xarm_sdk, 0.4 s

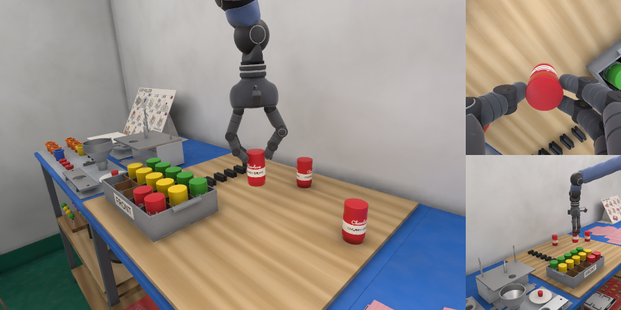R 758 -101 173, 1 0 -100, -82 57 -1, 36, tips 0 -31 176, 15 28 178, -15 28 178. Base. Camera 373 -635 388, 49 81 -32, 85 -53 -5
arm.set_servo_cartesian([758.2, -101.4, 173.1, -179.4, 0.1, -124.9])
arm.set_gripper_position(202)
arm.move_thumb(0.0, -30.6, 176.1)
arm.move_index(15.2, 28.5, 178.0)
arm.move_middle(-15.2, 27.7, 177.7)
base.move(0.0, 0.0, 0.0)

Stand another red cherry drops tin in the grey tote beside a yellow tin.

arm.set_servo_cartesian([673.7, -44.3, 199.5, -180.0, -0.1, -124.8])
arm.set_gripper_position(120)
arm.move_thumb(0.0, -17.9, 172.3)
arm.move_index(15.2, 17.5, 175.0)
arm.move_middle(-15.2, 17.8, 174.8)
base.move(0.0, -0.1, 0.0)
